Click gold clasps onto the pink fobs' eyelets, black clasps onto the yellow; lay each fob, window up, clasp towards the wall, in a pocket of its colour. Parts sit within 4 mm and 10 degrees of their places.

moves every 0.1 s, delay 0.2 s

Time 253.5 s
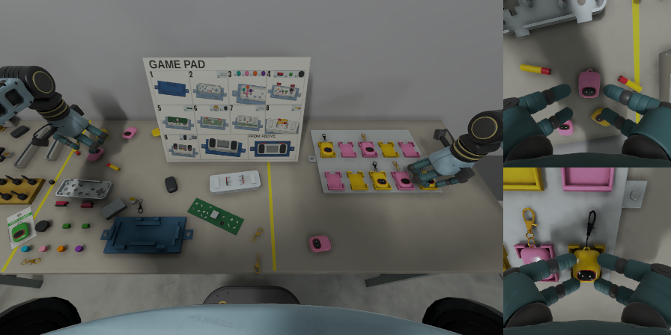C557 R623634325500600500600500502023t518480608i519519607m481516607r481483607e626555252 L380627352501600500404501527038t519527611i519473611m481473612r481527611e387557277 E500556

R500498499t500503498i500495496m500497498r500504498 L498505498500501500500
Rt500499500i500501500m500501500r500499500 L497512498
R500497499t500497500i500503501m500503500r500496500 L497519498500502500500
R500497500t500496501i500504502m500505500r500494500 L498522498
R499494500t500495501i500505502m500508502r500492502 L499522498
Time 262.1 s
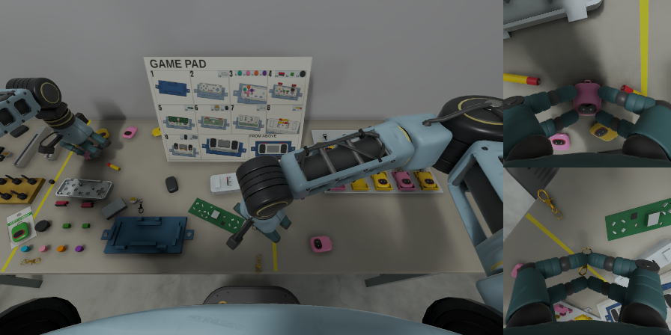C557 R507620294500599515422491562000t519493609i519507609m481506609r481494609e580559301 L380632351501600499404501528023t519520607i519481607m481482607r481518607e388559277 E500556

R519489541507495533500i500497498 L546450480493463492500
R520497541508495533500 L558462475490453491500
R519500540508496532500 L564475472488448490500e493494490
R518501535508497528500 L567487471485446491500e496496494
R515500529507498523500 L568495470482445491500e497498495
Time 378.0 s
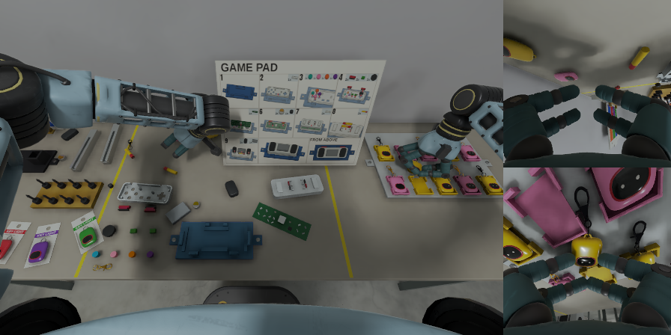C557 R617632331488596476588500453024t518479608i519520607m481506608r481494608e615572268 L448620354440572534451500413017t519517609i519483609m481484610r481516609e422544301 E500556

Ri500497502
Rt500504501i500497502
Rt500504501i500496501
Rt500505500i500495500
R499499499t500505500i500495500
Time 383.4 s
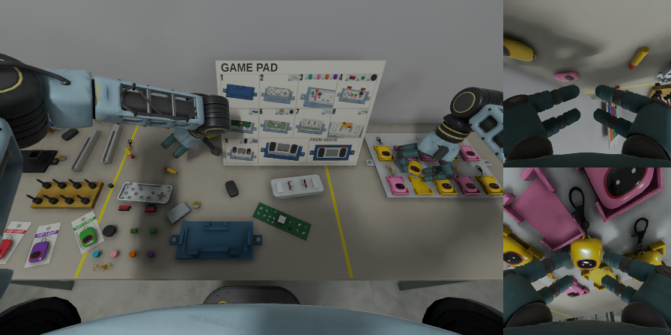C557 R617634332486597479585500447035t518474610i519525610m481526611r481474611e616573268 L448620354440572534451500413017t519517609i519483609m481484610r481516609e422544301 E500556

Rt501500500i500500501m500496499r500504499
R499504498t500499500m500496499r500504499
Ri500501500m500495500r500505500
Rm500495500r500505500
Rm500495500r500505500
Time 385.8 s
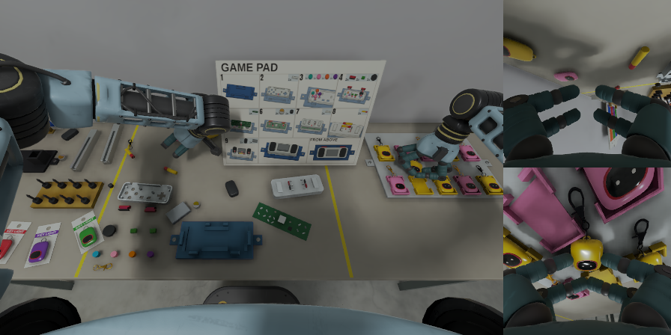C557 R617634332488597481585500447030t518477608i519523608m481506608r481494608e617572265 L448620354440572534451500413017t519517609i519483609m481484610r481516609e422544301 E500556

R499494499508500495500i500495499
R499495499508500496500t500502499i500495498m500497498r500503498
R499495499507500496500t500503499i500495498m500496498r500504498
R499496499506500497500i500494497m500495497r500505497
R499497499504500498500t500503499i500496498m500494497r500506497
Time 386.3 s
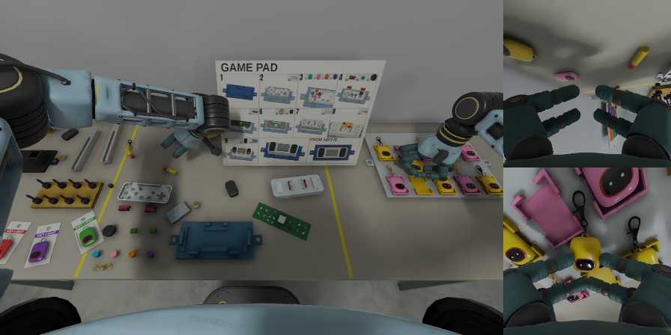C557 R617632332494599491585500447026t518478608i519521608m481506608r481494608e620570260 L448620354440572534451500413017t519517609i519483609m481484610r481516609e422544301 E500556

Rt500499502i500502503m500500501r500500501
Rt500503502i500498503m500498501r500502501
Rt500503502
Rt500504501i500496501
Rt500505500i500496500
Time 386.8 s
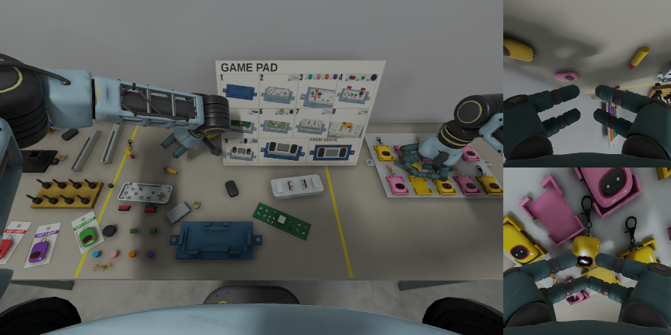C557 R617631332497600497585501447019t518481608i519517608m481507609r481493609e622568258 L448620354440572534451500413017t519517609i519483609m481484610r481516609e422544301 E500556

Rt500505500i500495500
Rt500505500
Rt500505500i500495501
Rt500505500i500495501
Rt500505500i500495500
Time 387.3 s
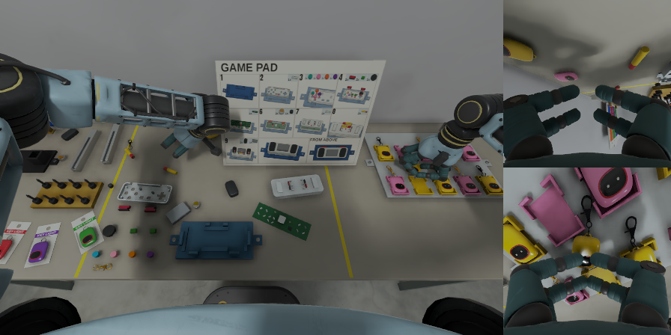C557 R617632332497600497585501447006t518489609i519511609m481506610r481494610e622568257 L448620354440572534451500413017t519517609i519483609m481484610r481516609e422544301 E500556

R499499500500500499500t500502499i500497498m500496497r500504497
Rt500505496i500492493m500490492r500510492
Rt500503497i500494495m500493494r500507494
Rt500501500i500498499m500497498r500503498
Ri500499500
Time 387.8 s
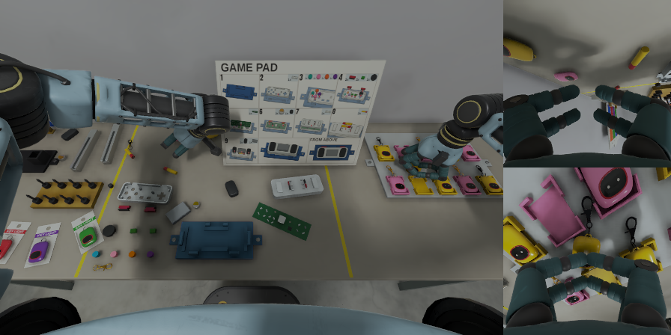C557 R617632332498600496585500447000t518494608i519506608m481505609r481495609e621569258 L448620354440572534451500413017t519517609i519483609m481484610r481516609e422544301 E500556

Rm500498498r500502498
Rt500500499i500499499
Rt500499499i500500499m500499498r500500498
Rt500493501i500508501m500508501r500492501
R499498499499500501500t500484502i500517502m500519502r500481502
R499498498498500502500t500481503i500520503m500522503r500478503
R499498498496500503500
R499497499494501503500m500509500r500491500
R498497499493501504500m500503500r500497500
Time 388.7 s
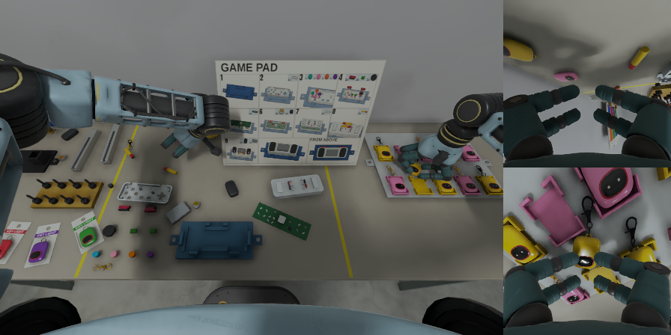C557 R617631332497600495585500447023t518480611i519519611m481520612r481480612e621569258 L448620354440572534451500413017t519517609i519483609m481484610r481516609e422544301 E500556

R498497499492501505500
R498497498491500505500
R498497498491500505500
R497497499492500505500m500499500r500501500
R498497499493500504500
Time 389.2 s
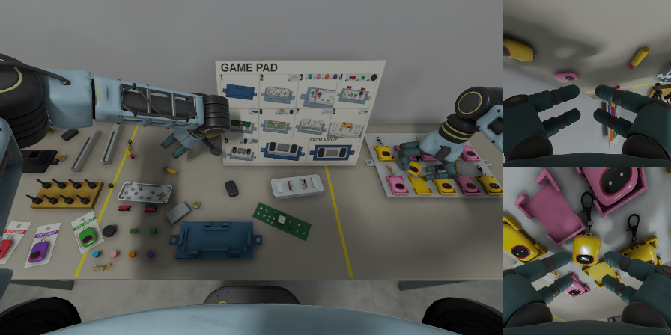C557 R616630332489598484584500446038t518473612i519527612m481528612r481472612e618571265 L448620354440572534451500413017t519517609i519483609m481484610r481516609e422544301 E500556

R498497498495500503500
hold
hold
R499499499
Rm500501500r500499500
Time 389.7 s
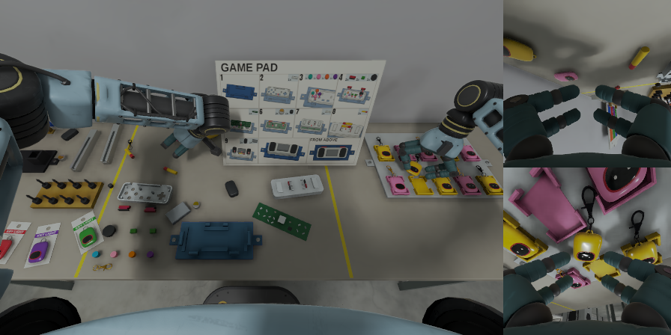C557 R616630331484596476584500446038t518473612i519527612m481527612r481473612e615572268 L448620354440572534451500413017t519517609i519483609m481484610r481516609e422544301 E500556

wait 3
R499500499500501500500
R499501499
R498504499500503500500
R498506499500504500500
R498507498500504500500
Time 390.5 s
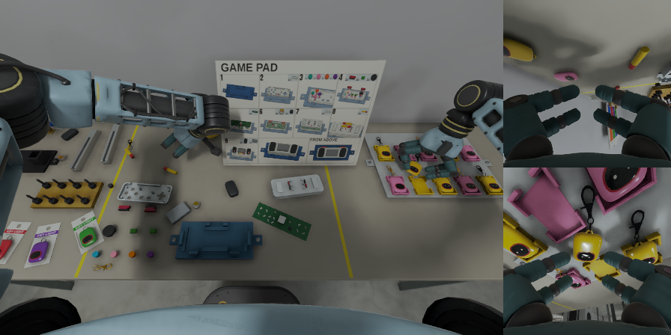C557 R616630331484596476584500445038t518473612i519527612m481528612r481472612e615572269 L448620354440572534451500413017t519517609i519483609m481484610r481516609e422544301 E500556

R498506498500503500500t500503498i500497498m500497498r500503498
R498504499500502500500
Rt500502498m500497498r500503498
R499500499t500502498i500497498m500497498r500503498
Rt500501499i500498499m500498499r500502499
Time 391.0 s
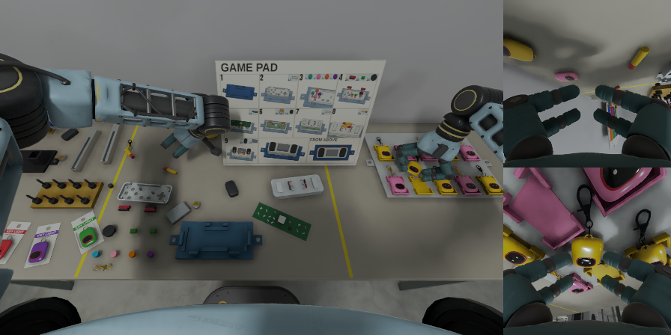C557 R615633331483596476581500441035t518475611i519526611m481526611r481474611e615573268 L448620354440572534451500413017t519517609i519483609m481484610r481516609e422544301 E500556

Rt500502499i500497498m500497498r500503498
Rt500503499i500496498m500496498r500504498
Rm500497498
Rm500498499r500502499
R500499499500499500500r500501500
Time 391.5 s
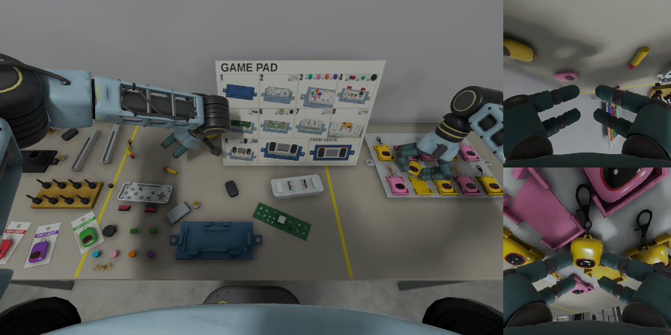C557 R615633331483596476581500441030t518477609i519523609m481522608r481478608e615573268 L448620354440572534451500413017t519517609i519483609m481484610r481516609e422544301 E500556

R500499499500497500500i500498500m500500501
R502499499500493500500t500501500i500499500r500500501
R503499498500488499500m500501501r500499501
R504499498500484499500
R505499498500482500500
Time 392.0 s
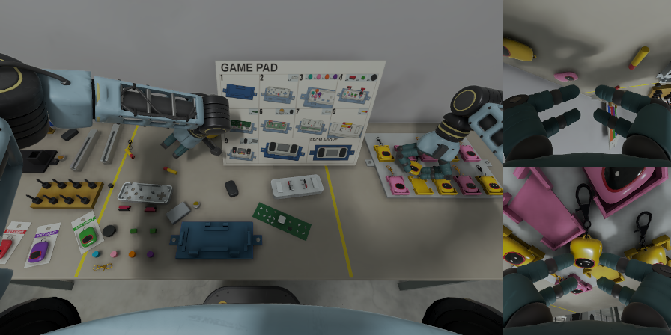C557 R616633331484596475584500445028t518478608i519522609m481521608r481480608e615573269 L448620354440572534451500413017t519517609i519483609m481484610r481516609e422544301 E500556

R505500498500482500500r500499500
R505500498501483500500
R505500498501482500500i500499500
R505499498501481500500m500501500
R506499498500480499500t500500501
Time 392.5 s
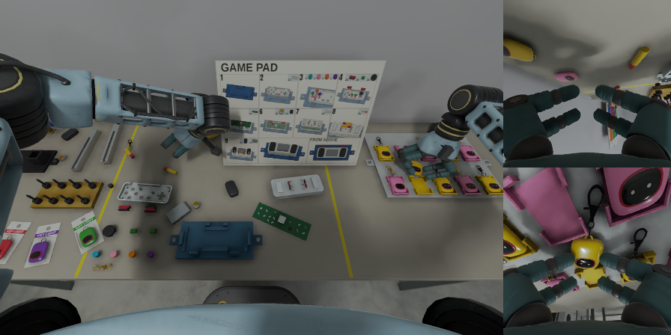C557 R618633331490596473594500466027t518478608i519522609m481521609r481478609e614573270 L448620354440572534451500413017t519517609i519483609m481484610r481516609e422544301 E500556

R505499498500480499500
R505500498499482500500
R504500498499485500500
R502500498499490500500
R501500498500494500500
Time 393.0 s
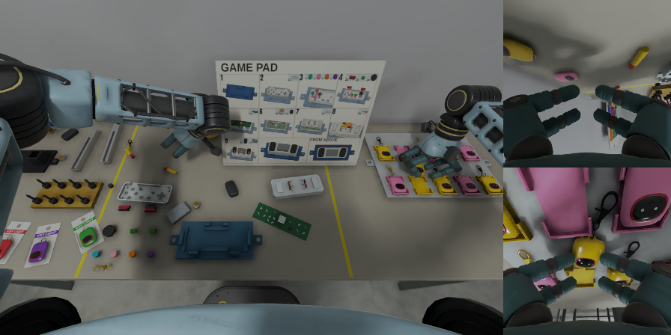C557 R621633330498596471600500494027t518479609i519522609m481522609r481478609e614572270 L448620354440572534451500413017t519517609i519483609m481484610r481516609e422544301 E500556

hold
hold
hold
hold
hold
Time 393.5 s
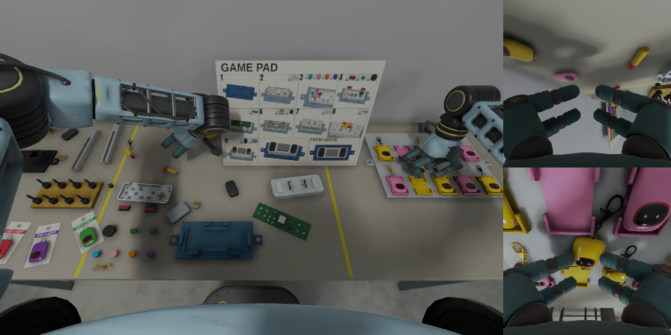C557 R622633330501596471600500504028t518478609i519522609m481522609r481478609e615572270 L448620354440572534451500413017t519517609i519483609m481484610r481516609e422544301 E500556

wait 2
R499500499500499500500
R500500499500497500500
R502500499500492499500
R504500499500487499500
R505500499500486500500t500499500i500500499r500499500
R504500499500487500500
R503500499500491500500
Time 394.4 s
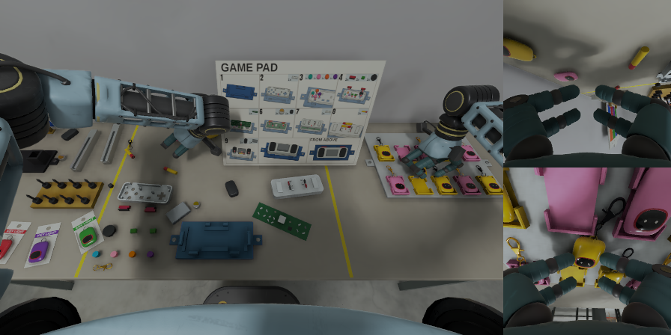C557 R624633330505596472599500516028t518478609i519522609m481522609r481478609e615572270 L448620354440572534451500413017t519517609i519483609m481484610r481516609e422544301 E500556

Ri500500501
Rt500499501i500501501m500501501r500499501
Rt500497502i500503502m500503502r500498502
Rt500496502i500504502m500504502r500496502
Ri500504502
Rt500497501
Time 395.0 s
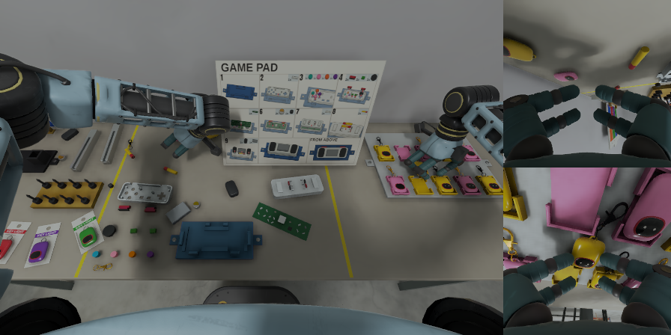C557 R625633330507596472597500524031t518476610i519523609m481524610r481476610e615572269 L448620354440572534451500413017t519517609i519483609m481484610r481516609e422544301 E500556

hold
hold
Rt501500500
R499498499
R499496500
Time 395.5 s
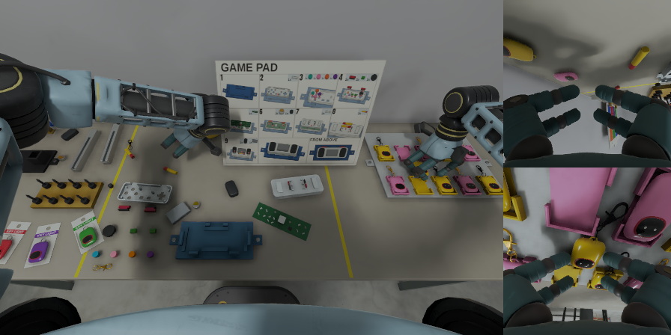C557 R625633330507596472597500524037t518473611i519526611m481526611r481474611e615572269 L448620354440572534451500413017t519517609i519483609m481484610r481516609e422544301 E500556

R499493500502501500500
R498491502504503500500
R498492504508506500500
R497495506512509501500
R497497508515512501500
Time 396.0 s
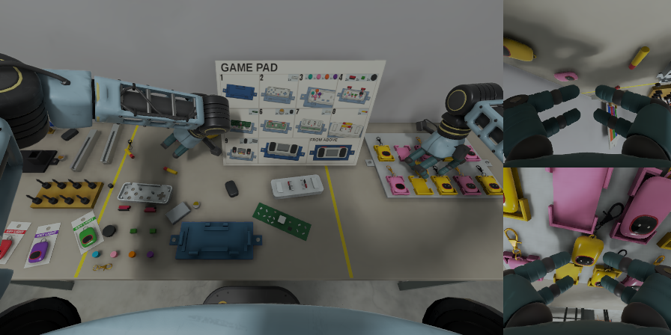C557 R624631331506597475598499522037t519473611i519526611m481526611r481474611e615571269 L448620354440572534451500413017t519517609i519483609m481484610r481516609e422544301 E500556

R497497508516513502500
R497498508514512502500
R497498506512510503500e507495488
R498499504509507502500e506493492
R498499502e503496496
